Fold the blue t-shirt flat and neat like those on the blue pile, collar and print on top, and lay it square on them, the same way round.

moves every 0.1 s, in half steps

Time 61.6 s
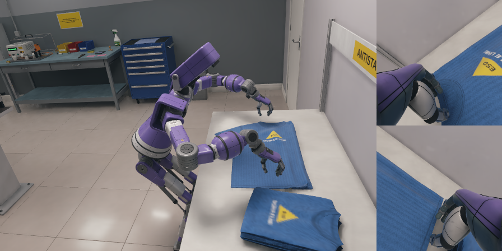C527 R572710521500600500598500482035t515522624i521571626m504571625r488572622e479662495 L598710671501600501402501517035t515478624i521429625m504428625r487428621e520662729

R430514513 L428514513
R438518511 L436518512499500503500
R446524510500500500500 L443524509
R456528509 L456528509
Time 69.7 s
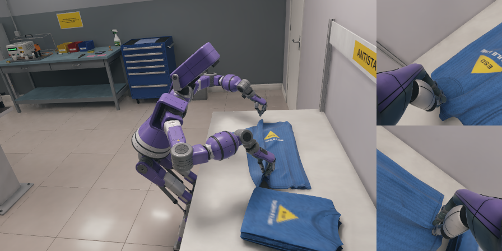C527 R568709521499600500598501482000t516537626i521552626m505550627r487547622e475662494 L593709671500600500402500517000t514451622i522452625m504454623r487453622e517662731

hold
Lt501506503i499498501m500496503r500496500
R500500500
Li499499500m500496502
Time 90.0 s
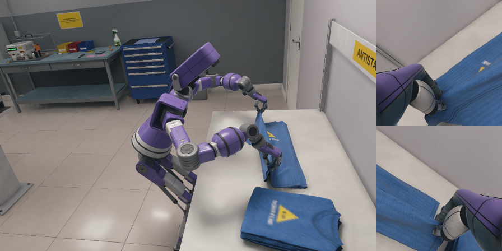C527 R575702521499600500598501482000t515537624i521551626m506550625r488547622e482663496 L594702666499600500402499517000t515464625i522449626m503449625r487452622e521664728

R536466492 L536466494
R539462491 L540462493
R544460491 L545458493499500498500e532488477
R545458493499500498500 L545458493
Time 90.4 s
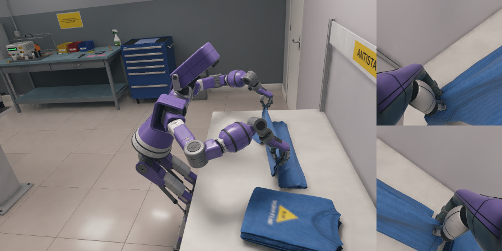C527 R584694519499600500598501482000t515537624i521551626m506550625r488547622e491662499 L602694665499600500402500517000t515464625i522449626m503449625r487452622e528662723

R544458491 L545458493
R544456491 L544458491
R544460491 L544458491
R542462492 L541460495
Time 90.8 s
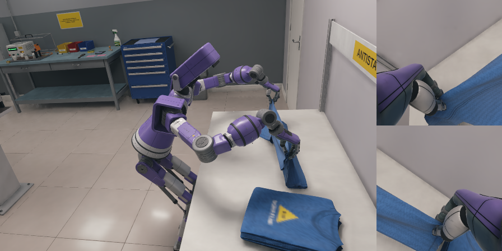C527 R594685517500600500598500482000t515537624i521551626m506550625r488547622e501659503 L612685663499600500402499517000t515464625i522449626m503449625r487452622e535660716

R538464492 L538464494
R532468494 L532470494
R530472495 L530472495501500497500
R524478495 L525476497
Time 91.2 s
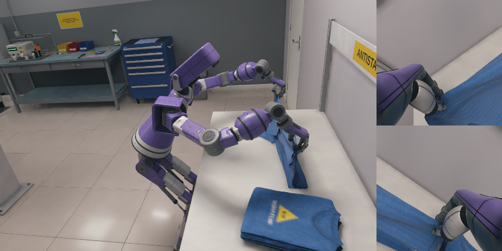C527 R602678516500600500598500482000t515537624i521551626m506550625r488547622e509655508 L620678662500600500402500518000t515464625i522449626m503449625r487452622e541657709

R516482496 L516484498
R508490499 L508490499
hold
hold
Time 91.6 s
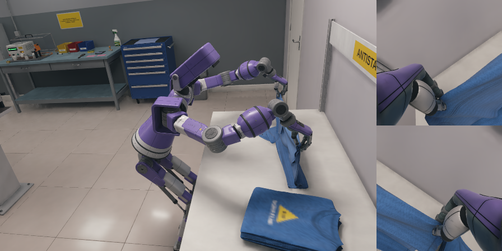C527 R604675515500600500598500482000t515537624i521551626m506550625r488547622e511654510 L622675662500600500402500517000t515464625i522449626m503449625r487452622e542656707

R499500498
hold
hold
hold
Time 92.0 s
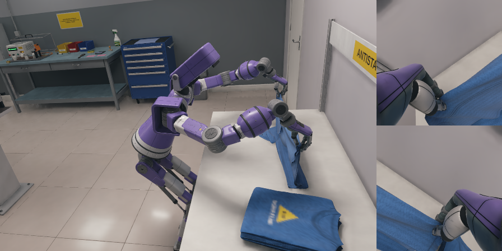C527 R604675515500600500598500482000t515537624i521551626m506550625r488547622e511654510 L622675662501600500402501517000t515464625i522449626m503449625r487452622e542656707

hold
hold
hold
hold
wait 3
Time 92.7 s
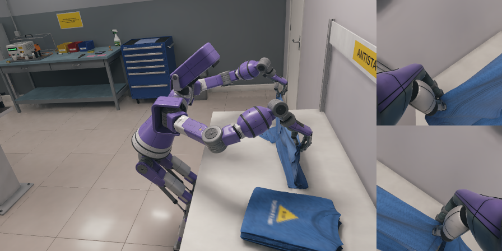C527 R604675515500600500598500482000t515537624i521551626m506550625r488547622e511654510 L622675662501600500402501517000t515464625i522449626m503449625r487452622e542656708

hold
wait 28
R504494499 L504496500
R510488498502498499500 L510490498501500502500
R513486499 L514486497
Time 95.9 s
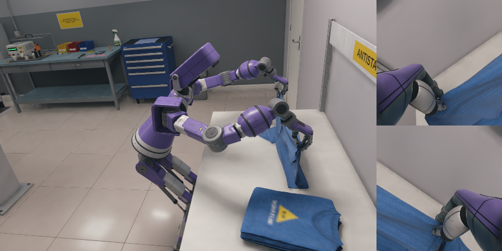C527 R605674515500600500599500483000t515537624i521551626m506550625r488547622e512653511 L623674662500600500402500517000t515464625i522449626m503449625r487452622e543655706

R514486497500500500500 L514484497
R512488497 L512488497
R510490498 L510492498
hold
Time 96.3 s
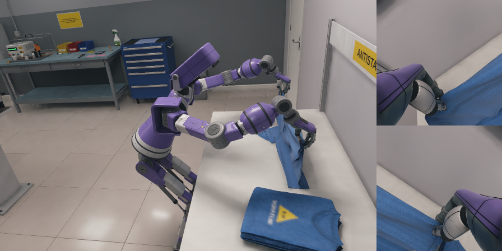C527 R608672515500600501599500483000t515537624i521551626m506550625r488547622e514651513 L626672661499600500402499517000t515464625i522450626m503449625r487452622e545653703

hold
R500506500 L500504500
R500512500 L500510500
R497516499 L498516501
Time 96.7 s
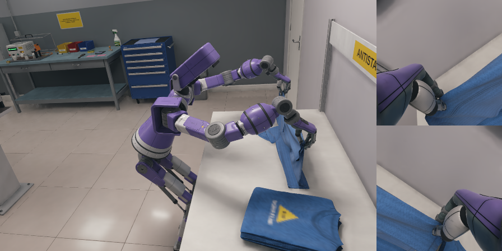C527 R608673515500600500599500483000t515537624i521551626m506550625r488547622e514651513 L626673661500600500402500517000t515464625i522449626m503449625r487452622e545654703

R496516500 L496518501
R494518500 L494518500
R492520501 L492520501
R488524503 L490520502
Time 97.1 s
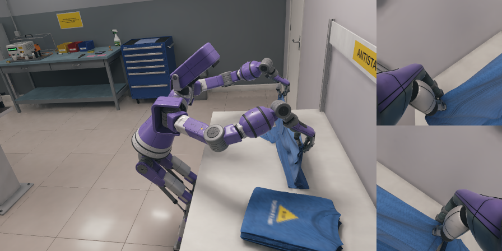C527 R607677515500600500599500483000t515537624i521551626m506550625r488547622e512654511 L625677661500600500402500517000t515464625i522450626m503449625r487452622e544656705

R486524503 L486522503e488506518
R482524503 L483524505
R477524502 L480524504
R474528504 L475526503
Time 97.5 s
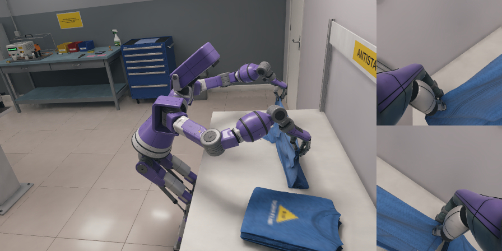C527 R603682515500600500599500483000t515537624i521551626m506550625r488547622e508657508 L621682662500600500402500517000t515464625i522450626m503449625r487452622e541658709

R470526505 L472526505
R466526507 L469526508
R462528506 L466526507
R458530508 L462528506
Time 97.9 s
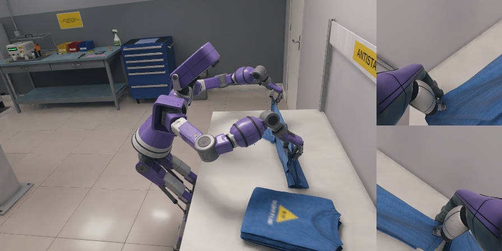C527 R595689517501600500598499483000t515537624i521551626m506550625r488547622e500661503 L614688663500600500402500517000t515464625i522449626m503449625r487452622e536661715

R455530507 L458528508
R454530507 L458528508
R454530507 L456530509
R454532509 L456532509
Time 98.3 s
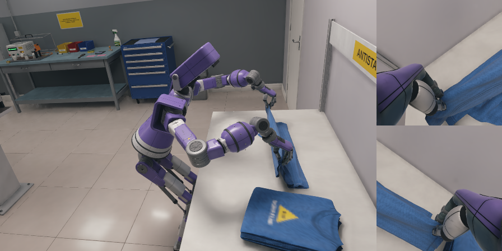C527 R585695519501600500599499483000t515537624i521551626m506550625r488547622e491663499 L605695665500600500402500517000t515464625i522449626m503449625r487452622e529663722

R456532509 L458532508
R455536507 L458534508
R458536508 L460534507
R458538508 L460536507
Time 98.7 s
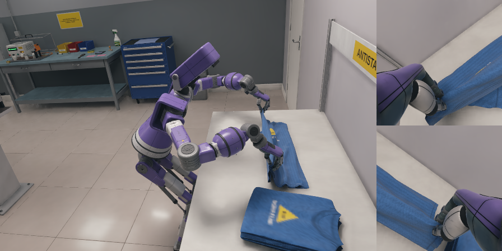C527 R575703520501600500599499483000t515537624i521551626m506550625r488547622e481664496 L596702666500600500402500517000t515464625i522450626m503449625r487452622e522664727

R460536507 L462534508498500501500
R458536508 L462534508
R460534507 L464532508
R459534505 L462534506
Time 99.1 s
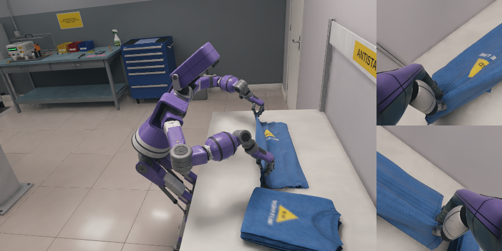C527 R566711522501600500599499483000t515537624i521551626m506550625r488547622e473663494 L587710668500600500402500517000t515464625i522450626m503449625r487452622e515664732

R462532506 L464532508
R462530506 L464530508
R462526506 L466528507
R464526508 L468526506
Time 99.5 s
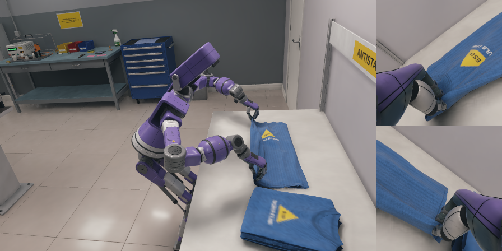C527 R558718523501600500599499483000t515537624i521551626m506550625r488547622e466662493 L579716669500600500402500517000t515464625i522450626m503449625r487452622e510663735

R464524508 L468526506
R466520507 L470524505
R467518504 L472520506
R470516505 L474518506
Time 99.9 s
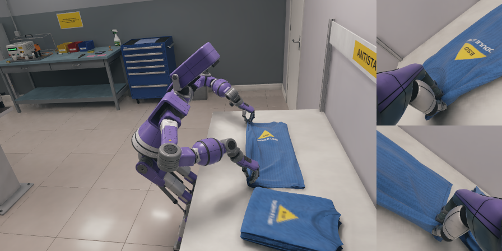C527 R550722525501600500599499483000t515537624i521551626m506550625r488547622e461659492 L573722671500600500402500517000t515464625i522450626m503449625r487452622e506661737

R472514505 L476516505
R475512503 L477516502
R478510504 L480514504
R482508503 L482512503
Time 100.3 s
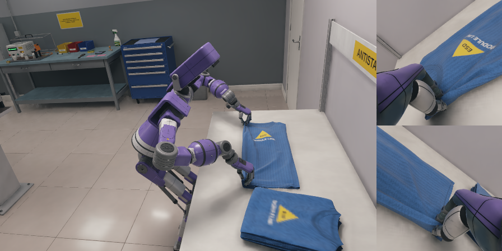C527 R544725526501600500599500483000t515537624i521551626m506550625r488547622e457657492 L568725672500600500402500517000t515464625i522450626m503449625r487452622e503660738

R484508504 L486508501
R490506502
L498502501
hold
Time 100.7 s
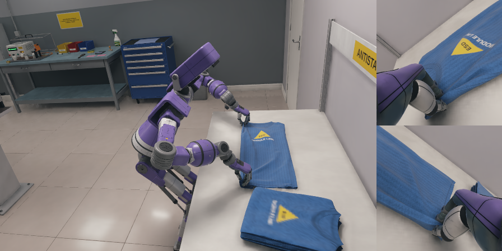C527 R542726526500600500599500483000t515537624i521551626m506550625r488547622e456656492 L566726672500600500402500517000t515464625i522450626m503449625r487452622e502659738

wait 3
R500502500t506544475 L501502502t506455474
Rt504533484i498481491m499495496r499506501 Lt504465483i498518491m502506496r500495500
R498502501t501505497i500506499m498514500r499519502 L498502501t501494497i500491501m501487500r499479501
R496502500t500478500i500524500m499530501r499532500 L496502500t500520500i500475501m501470501r499470500
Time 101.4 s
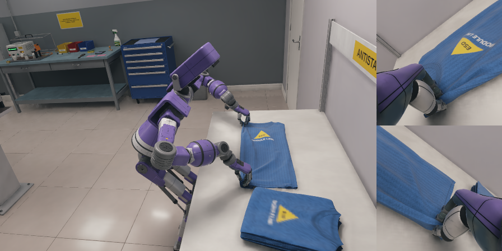C527 R542726526500600500599500483001t515538624i521553626m504554625r487554623e456656492 L566727672500600500402500517001t515462624i520447626m504445625r487445623e502659738

R494502500t500471500i500526500m500525500r500525500 L494500500t500528500i500473500m500475500r500472499
R492500501500502500500t500473500i500526499m500518499r502512498 L492500501t500528500i500477498m500482499r501484498
R490498502t500489500i500512499m500508499r501508499 L490500502t500512500
R493500503t500498500 L490500502t500503500i500495499
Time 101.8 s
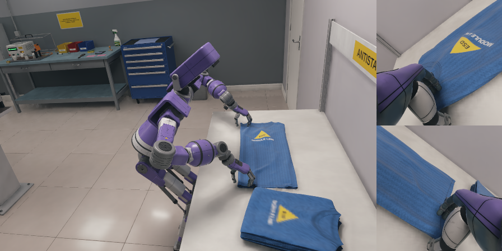C527 R540726527500600500598500482057t515510624i521583625m504582625r488579622e455655492 L564727672500600500402500517057t515490624i521418625m504418625r487417621e501658739

R493500503 L492500501i500499500
R492500501 L493498503t500499500
R490498502 L491498504
R490494502 L492496501
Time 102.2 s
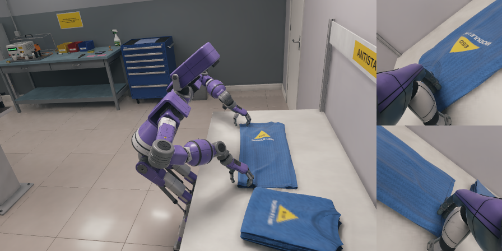C527 R538726527500600500598500482058t515511624i521583625m504583625r487584622e454654492 L562726673500600500402500517058t515489624i521417625m504417625r487417621e500657739

R492490501 L491490499
R494482502 L494482500
R498470501 L498470501
R502458499 L503458501
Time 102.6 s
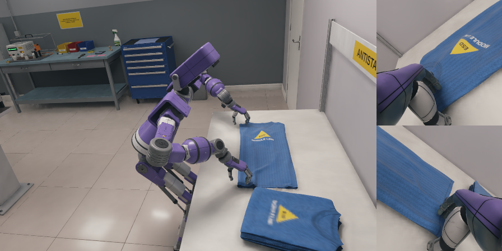C527 R537722527500600500598500482058t515511624i521583625m504583625r487584622e452652492 L561722673500600500402500517057t515489624i521417625m504417625r487417621e498655740

R507450497 L508450499
R512444497 L512444497
R513446499 L512446497
R512454497 L512452497
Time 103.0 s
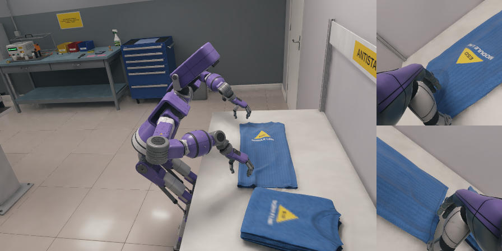C527 R539710527500600500598500482058t515511624i521583625m504583625r487584622e451649492 L563710672500600500402500517057t515489624i521417625m504417625r487417621e498652740

R508472499 L508472499
hold
R500500500 L500500500
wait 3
B500499501
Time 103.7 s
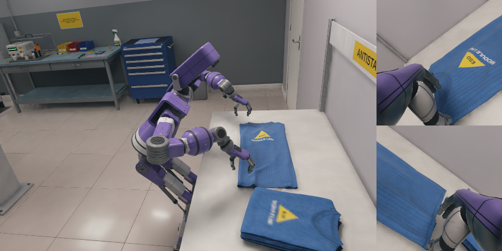C527 R540707527500600500598500482058t515511624i521583625m504583625r487584622e451649492 L564707672500600500402500517057t515489624i521417625m504417625r487417621e498652740

B499496505
B497492510
B496488515
B495485519
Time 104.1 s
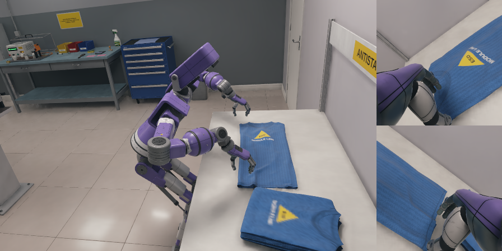C527 R541707526500600500599500485058t515511624i521583625m504583625r487584622e453649489 L561707673500600500401500515057t515489624i521417625m504417625r487417621e493652738

B494480524
B493477529
B493474533
B492471537
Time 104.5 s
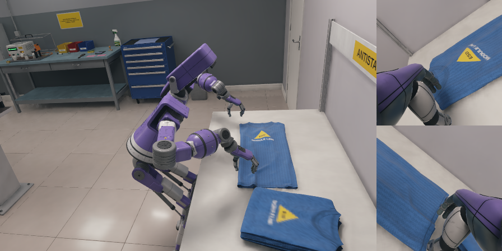C527 R544707525500600500600500493058t515511624i521583625m504583625r487584622e460649481 L552707673500600500400500506057t515489624i521417625m504417625r487417621e479652733

B491468540
B490466542
B490464543
B490463545
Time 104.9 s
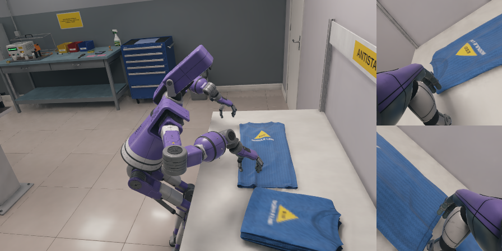C527 R550707524500600500600500506058t515511624i521583625m504583625r487584622e472649469 L538707671500600499400500493057t515489624i521417625m504417625r487417621e457652721

B490463546
B490462548
B490462547
B490463545
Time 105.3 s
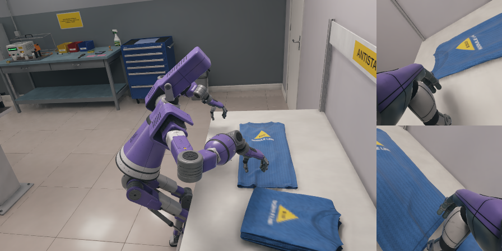C527 R556707523500600500598500520058t515511624i521583625m504583625r487584622e486649458 L523707667500600500402500479057t515489624i521417625m504417625r487417621e436652706

B490463545
B490466542
B491468541
B492469539
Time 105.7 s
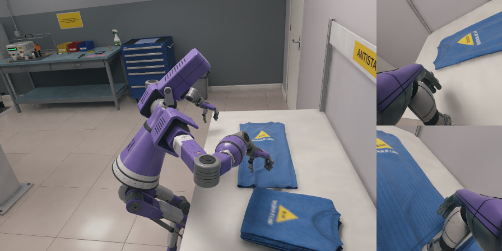C527 R561707524500600500594500533058t515511624i521583625m504583625r487584622e501649450 L509707662500600500406500466057t515489624i521417625m504417625r487417621e418652688

B492472535
B492475531
B494479526
B495482522
